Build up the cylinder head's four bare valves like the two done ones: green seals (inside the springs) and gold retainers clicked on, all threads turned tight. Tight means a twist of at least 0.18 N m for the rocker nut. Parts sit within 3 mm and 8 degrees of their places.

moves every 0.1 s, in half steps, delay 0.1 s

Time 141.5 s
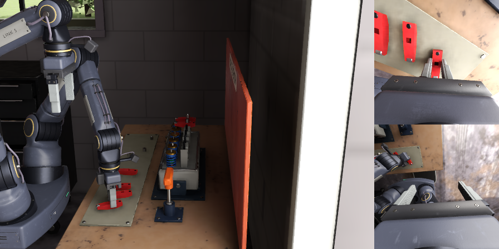C518 R420574529500600500496500400110e349546541 L436678587500600500536500407022e409562633

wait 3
L498486502
L498472502
L500450502
L504432504
L515418510500504500500
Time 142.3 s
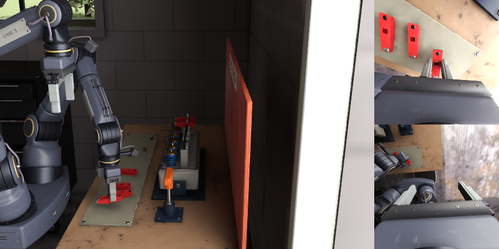C518 R420574529500600500496500400110e349546541 L437670587500600500536500407022e407560636

L528410519500510500500
L545410527500512500500
L556420534500512500500
L564426537500512500500
L569434541500512500500
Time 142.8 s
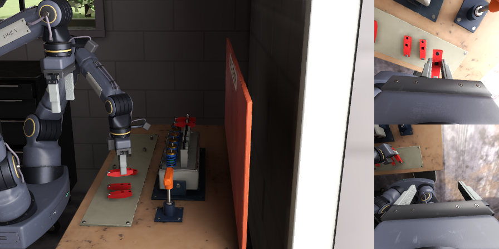C518 R420574529500600500496500400110e349546541 L448648593500600500527500404022e402555647

L573440544502512500500
L575446544502512500500
L577452544500512500500
L580454548500514498500
L580460548500514498500
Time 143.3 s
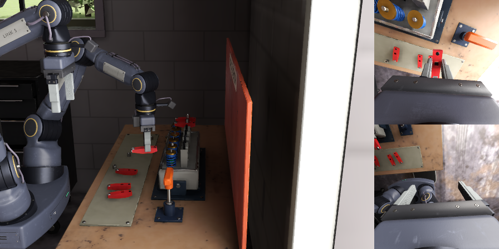C518 R420574529500600500496500400110e349546542 L468633605499600500516500401022e407558651

L584464549500512500500
L586472551500512500500
L584480549500512498500
L571490541502512498500
L556500532502512498500
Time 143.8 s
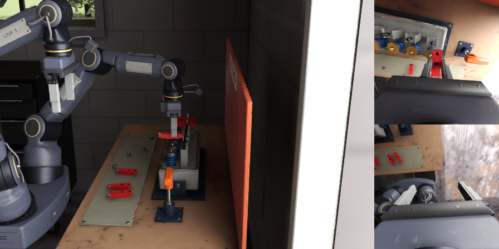C518 R420574529500600500496500400110e349546542 L490626618500600500504500400022e418566651

L534510520500512500500
L515516512500510500500
L505516506500506498500
L500514502
L498512500
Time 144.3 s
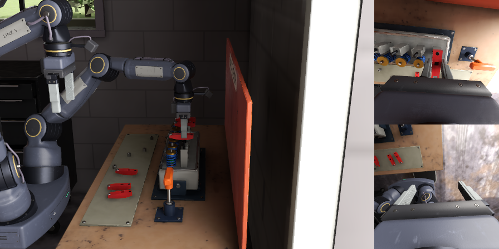C518 R420574529500600500496500400110e349546542 L497629622500600500495500400022e424572651

L498508498500500500500
L496506500
L496506500
L498506500
L498506500
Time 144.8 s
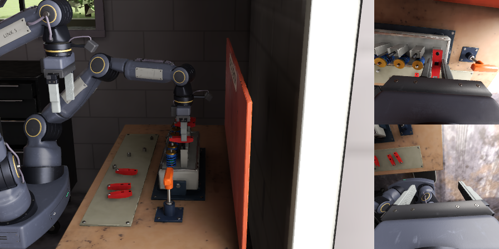C518 R420574529500600500496500400110e349546542 L497632622500600500495500400022e424572651

hold
hold
hold
L498510500
L498522500
L496528502
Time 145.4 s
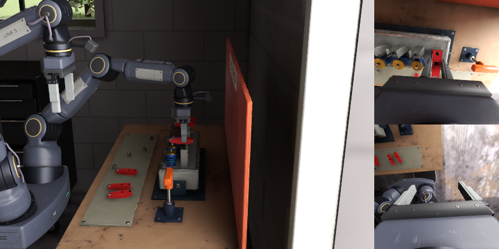C518 R420574529500600500496500400110e349546542 L498634621500600500495500400022e425572651

L496526502
L496518500
L498510500
hold
hold
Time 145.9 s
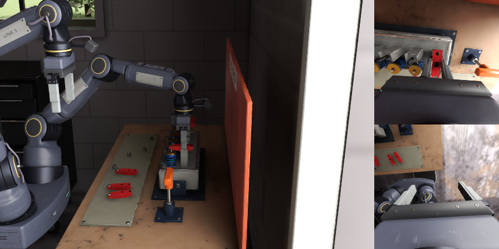C518 R420574529500600500496500400110e349546542 L497640621500600500495500400022e425573652

L498500502500500500510
L498500502500500500507
hold
hold
L498496500
L498486500
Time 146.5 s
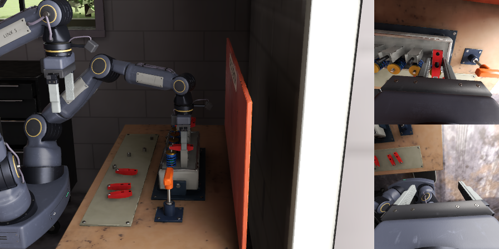C518 R420574529500600500496500400110e349546542 L497640622500600500495500400032e425573652

L498472500500500500504
L498450500
L492436499
L465442492500496500500
L434462483500492500500
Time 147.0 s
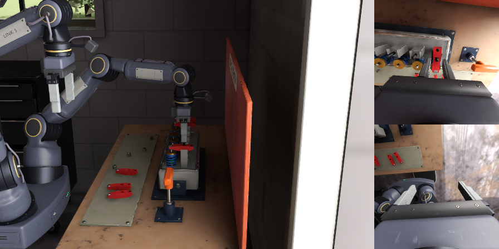C518 R420574529500600500496500400110e349546542 L497631622500600500495500400029e424572651

L413496477500492500500
L407528476500492500500e445458528
L407548476500490500500
L407556476500490500500
L411560475500490500500
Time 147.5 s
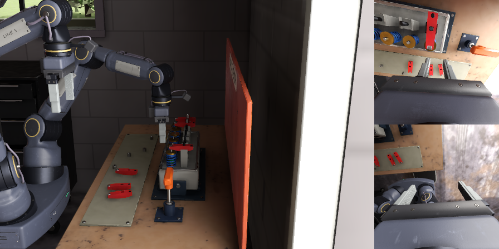C518 R420574529500600500496500400110e349547541 L476632616500600500503500400033e410560656

L413564477500490500500
L417568479498490502500
L419574479498490502500
L426578482500490500500
L434578483500492500500
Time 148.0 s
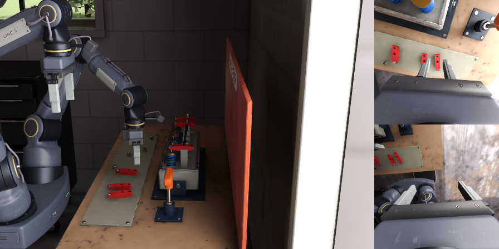C518 R420574529500600500496500400110e349547541 L454650609500600500513500401033e403556656

L450570487500492500500
L467558492500490500500
L481542496500490500500
L490526499500490500500
L496514500498490500500
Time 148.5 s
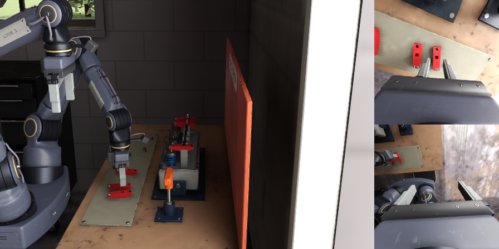C518 R420574529500600500496500400110e349547541 L443668606500600501521500402033e405557651

L498508502498492500500
L498502502500494500500
hold
hold
hold
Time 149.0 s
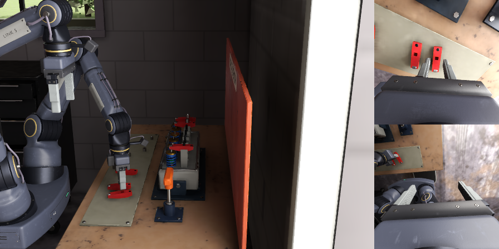C518 R420574529500600500496500400110e349547541 L442670606500600500527500404033e406557649

L498512500
L498524500
L498532502
L498530502
L498522500
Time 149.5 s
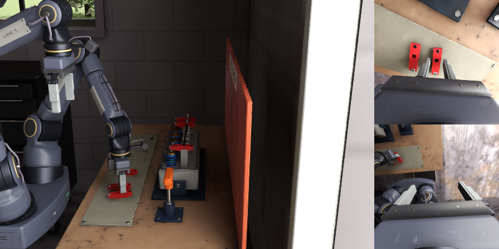C518 R420574529500600500496500400110e349547541 L442674606500600500527500404033e408559648

L498512500
hold
L498500502
L498500502500500500467
hold
hold
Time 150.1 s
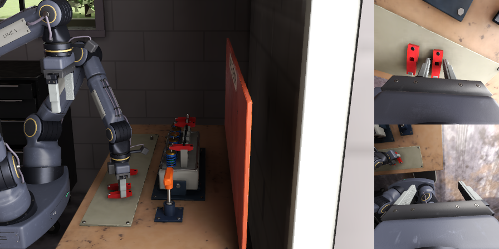C518 R420574529500600500496500400110e349547541 L442678606500600500527500404033e410560646

hold
hold
hold
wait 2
L498486500
L498470500
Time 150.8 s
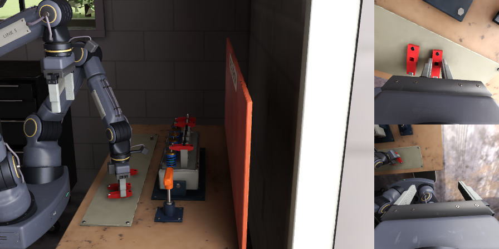C518 R420574529500600500496500400110e349547541 L442678606500600500527500404022e410560646

L500450502
L502432504
L513418509500504500500
L526412515500508500500
L539414524500510500500
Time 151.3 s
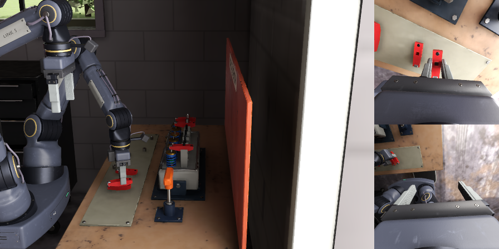C518 R420574529500600500496500400110e349547541 L444664607500600500526500404022e403556652

L547424529500510500500
L556428532500510500500
L562432537500510500500
L565438539500510500500
L567446539500510500500
